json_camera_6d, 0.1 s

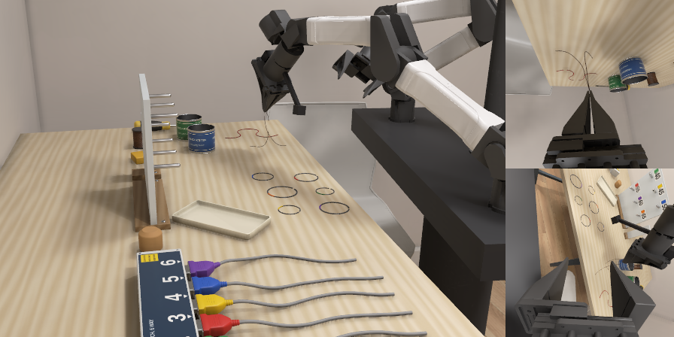R 250 -207 1496, -55 78 -31, -80 -59 -6, 75. L 33 -152 1506, -38 46 80, -85 18 -50, 1. Camera 476, 0 -94 -33
{"right": {"position": [0.250, -0.207, 1.496], "rotation": [0.233, -0.220, -0.947, -0.805, -0.590, -0.061], "gripper": 0.075}, "left": {"position": [0.033, -0.152, 1.506], "rotation": [0.373, 0.872, -0.318, -0.845, 0.178, -0.503], "gripper": 0.001}}

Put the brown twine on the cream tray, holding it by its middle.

{"right": {"position": [0.250, -0.207, 1.496], "rotation": [0.233, -0.220, -0.947, -0.805, -0.590, -0.061], "gripper": 0.075}, "left": {"position": [0.032, -0.159, 1.494], "rotation": [0.404, 0.860, -0.312, -0.819, 0.189, -0.541], "gripper": 0.001}}
